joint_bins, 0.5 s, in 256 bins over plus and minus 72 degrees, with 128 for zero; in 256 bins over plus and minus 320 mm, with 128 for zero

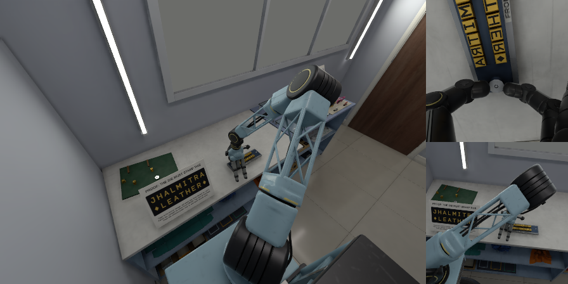R joints 63 53 36 114 -61 32 -151, 559 -328 836, 3 -1 -100, -98 20 -3, 19, tips 0 -23 158, 30 121 160, 0 19 160, -30 125 157. Torso joints 575. Base. Camera 11 160 1731, 62 -37 -69, -52 -86 0

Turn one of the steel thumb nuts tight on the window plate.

110 121 108 130 141 116 204 5 128 132 126 128 123 132 128 121 125 128 123 132 128 128 128 128
